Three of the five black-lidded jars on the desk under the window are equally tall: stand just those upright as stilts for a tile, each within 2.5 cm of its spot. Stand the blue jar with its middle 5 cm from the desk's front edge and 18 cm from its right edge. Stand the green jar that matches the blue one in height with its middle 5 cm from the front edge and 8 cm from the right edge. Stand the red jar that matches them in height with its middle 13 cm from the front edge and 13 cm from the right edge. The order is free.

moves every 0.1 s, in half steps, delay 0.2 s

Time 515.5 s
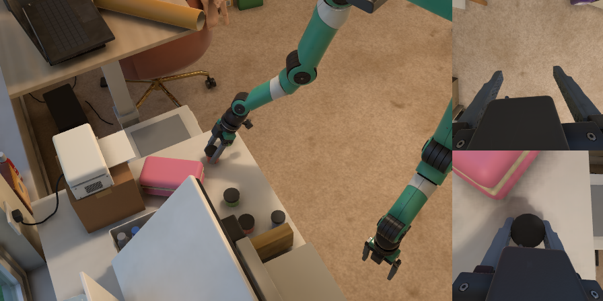C553 R451874521450584481465500594043e527781531 L580887420500600500429500570080e611783451

hold
R501502501500500500521
hold
hold
hold
hold
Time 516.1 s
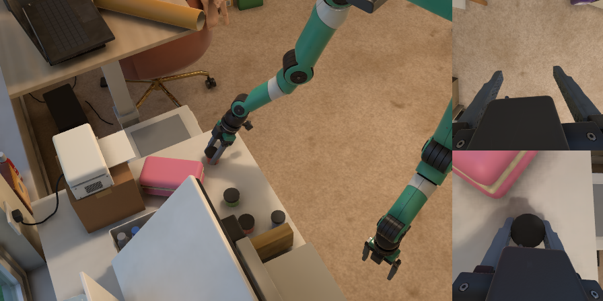C553 R451875521450584481465500594043e525780532 L580887420500600500429500570080e611783451

hold
R503496500500500500516
R513476505
R530452508
R551428507500498500500
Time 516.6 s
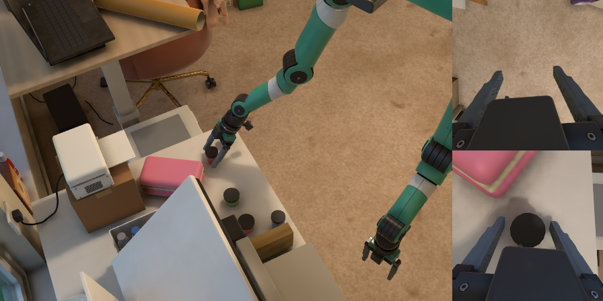C553 R451875521450584482465500594078e526780532 L580887420500600500429500570080e611783451

R567418497500494500500
R577434468500484500500
R584460434500474500500
R583486407500466500500
R582498397499462499500
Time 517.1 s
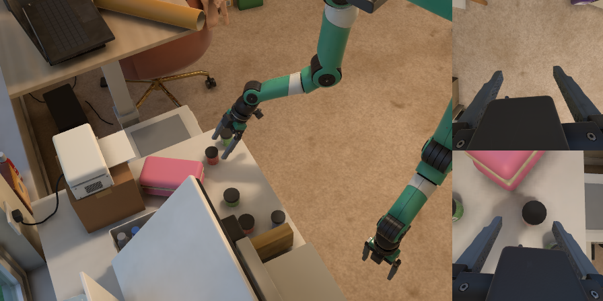C553 R460862521450585481463500593080e548784531 L580887420500600500429500570080e611783451

R580504396497462500500
R582504394497462500500
R583506393497462500500
R580506393499462499500
R580506393499462499500
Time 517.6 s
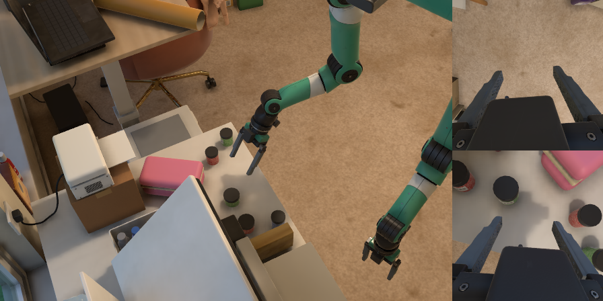C553 R480860499458585468438499579080e560783534 L580887420500600500429500570080e611783451

R583506393499462499500
R585506395499460499500
R582508397499462499500
R567514405499466499500
R553520419497472497500
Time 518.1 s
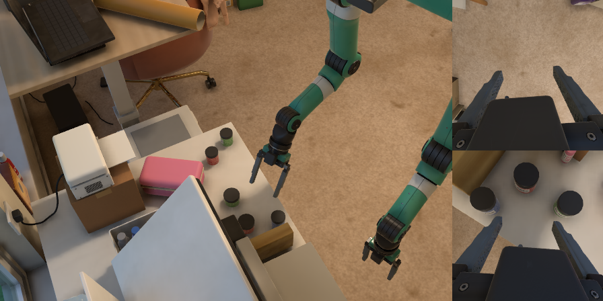C553 R499861475469585458419499558080e559783539 L580887420500600500429500570080e611783451

R532516447497482497500
hold
hold
hold
hold
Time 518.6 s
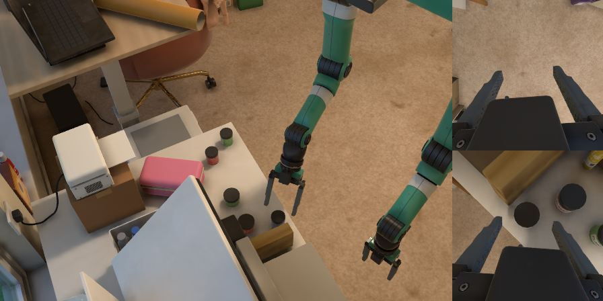C553 R509864460477585452410500543080e553784535 L580887420500600500429500570080e611783451

R491536476
R483566459499498501500
R481566454
R488544473
R496522490
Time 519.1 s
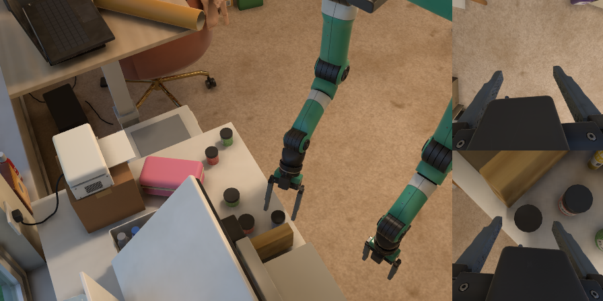C553 R508870457478585452409500542080e549784530 L580887420500600500429500570080e611783451

hold
hold
R500500500500500500460
R500500500500500500460
R500500500500500500460
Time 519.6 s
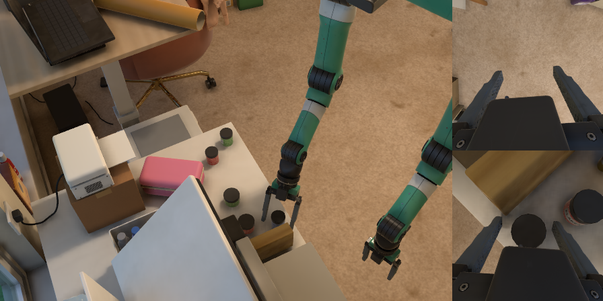C553 R506875453478584451409500542080e545784523 L580887420500600500429500570080e611783451

R500500500501500499460
R500500500500500500460
R499498499500500500460
R500498500500500500490
R500488500500500500490
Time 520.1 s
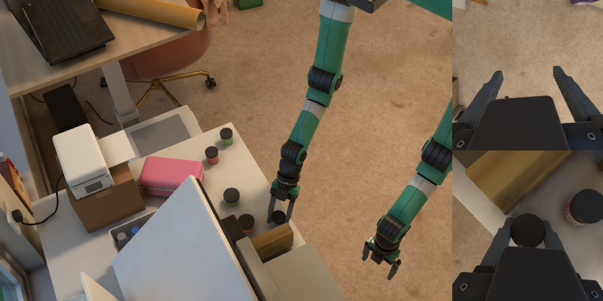C553 R506875453478585452409500541044e544784523 L580887420500600500429500570080e611783451

R500478500500500500490
R500464500
R500458500
R500466500
hold
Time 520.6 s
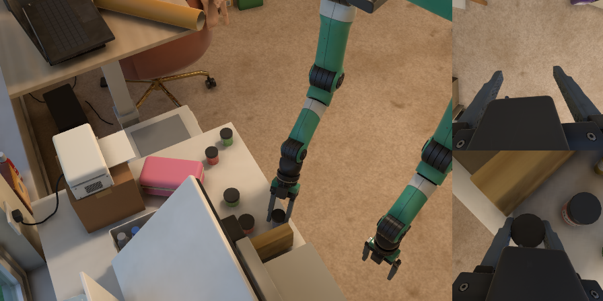C553 R506872453478585452409500541043e546784525 L580887420500600500429500570080e611783451

hold
hold
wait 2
R488492522500508500500
R473484550500518500500
R458486584500530500500
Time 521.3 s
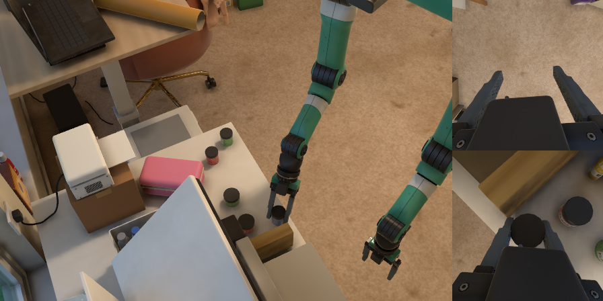C553 R506868453478585451409500541043e548784528 L580887420500600500429500570080e611783451

R448492602501536501500
R442498613501540501500
R441500617501542501500
R440500620501544501500
R440500620501544501500
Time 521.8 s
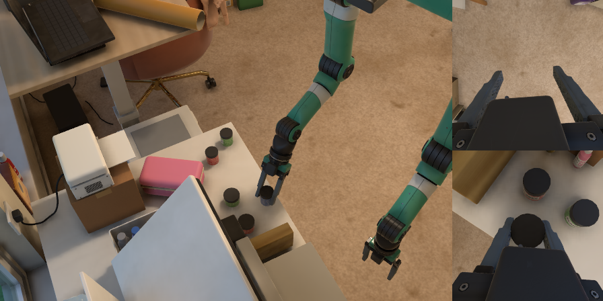C553 R496865473468585458421501562043e554784535 L580887420500600500429500570080e611783451

R440500620501544501500
R442502622503542500500
R442502622503542500500
R443506617503542500500
R452520601503536500500
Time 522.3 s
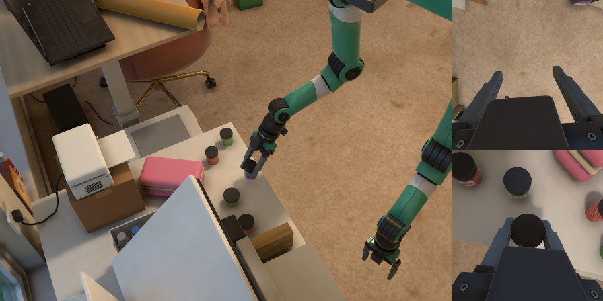C553 R484865497457585469443501582043e561783535 L580887420500600500429500570080e611783451

R464536578503528500500
R478542546
R490542521501508501500
R498532507
R500522503
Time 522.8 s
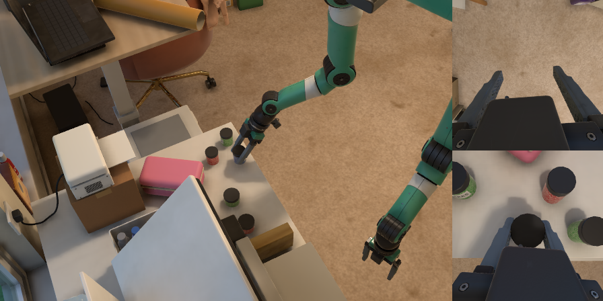C553 R474871517451585481465500594043e556784531 L580887420500600500429500570080e611783451

R500512500
hold
hold
hold
R500500500501500499521
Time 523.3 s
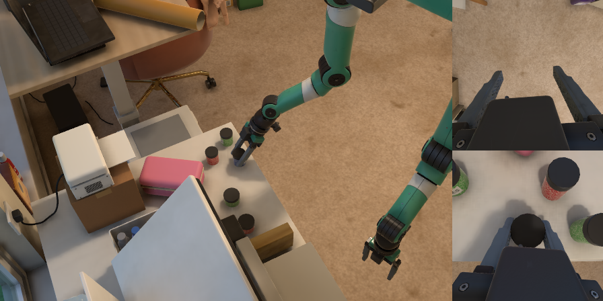C553 R474875518450585482466500594043e552784531 L580887420500600500429500570080e611783451

hold
hold
hold
hold
hold
R503496503500500500516
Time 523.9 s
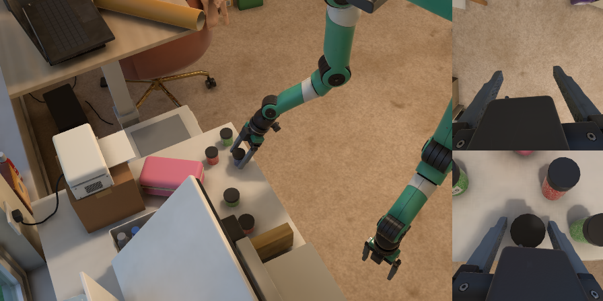C553 R474875518451585482466500594064e552784531 L580887420500600500429500570080e611783451

R514476506
R529452511
R549430514
R565420516
R582424513
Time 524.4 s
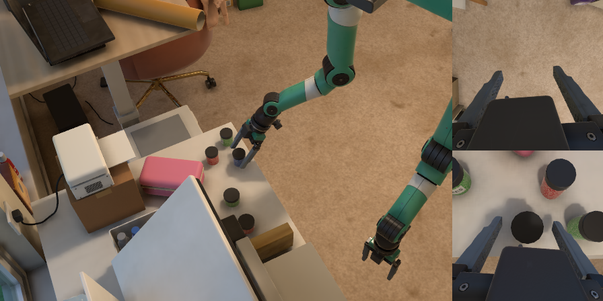C553 R476871519451585482466500594080e557784531 L580887420500600500429500570080e611783451

R593436511
R595452507
R583464503499500501500
R554480501
hold
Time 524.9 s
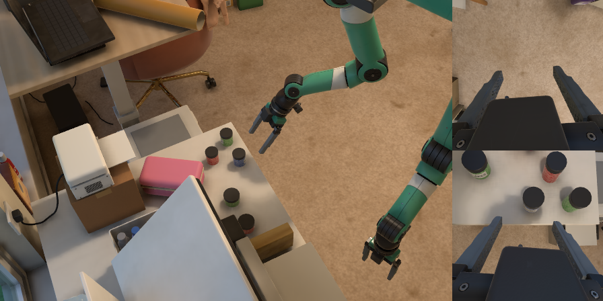C553 R494856522451585482466500594080e580778529 L580887420500600500429500570080e611783451

hold
hold
hold
hold
hold
hold
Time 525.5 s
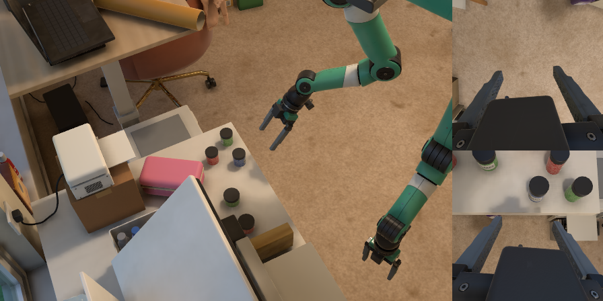C553 R501853522450585482466500594080e586775526 L580887420500600500429500570080e611783451

R501500501
hold
hold
hold
hold
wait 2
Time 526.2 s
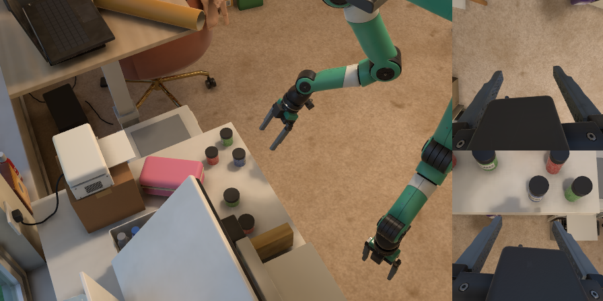C553 R501853522450585482466500594080e586775525 L580887420500600500429500570080e611783451

hold
hold
hold
hold
hold
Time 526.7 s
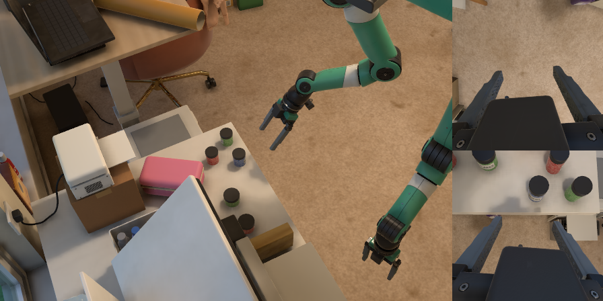C553 R501853522450585482466500594080e586775525 L580887420500600500429500570080e611783451

done
